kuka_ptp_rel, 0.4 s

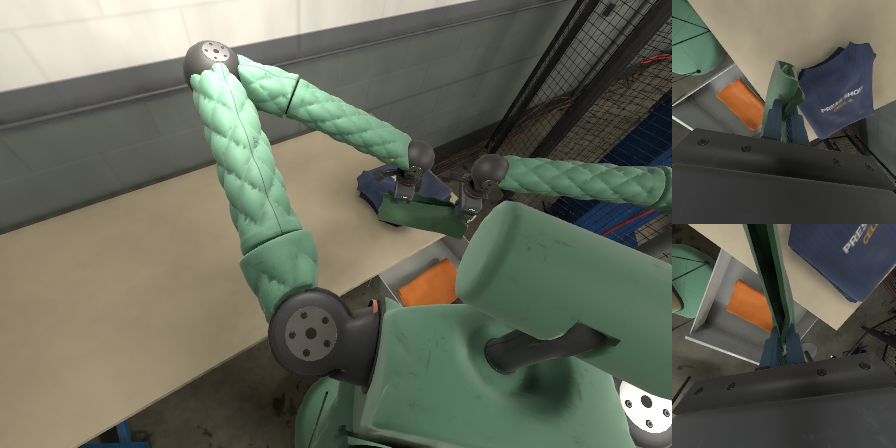R joints 105 43 -106 131 84 -78 -3, 594 -103 1093, 17 0 -99, 99 2 17, 8. L joints 113 39 -115 131 -94 71 3, 591 85 1093, 17 0 -98, 98 3 17, 8. Torso joints 757. Base. Camera -63 223 1828, 57 4 -82, 19 -98 9

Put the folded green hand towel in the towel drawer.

R: PTP_REL {A1 -0.01, A2 -0.05, A3 0.00, A4 -0.05, A5 0.01, A6 -0.01, A7 0.00}
R: GRIP(4.1)
L: PTP_REL {A1 -0.01, A2 0.03, A3 -0.01, A4 -0.02, A5 0.00, A6 -0.02, A7 -0.05}
L: GRIP(6.9)
SET_base({forward 0.0, left -0.2, turn_left -8.60})
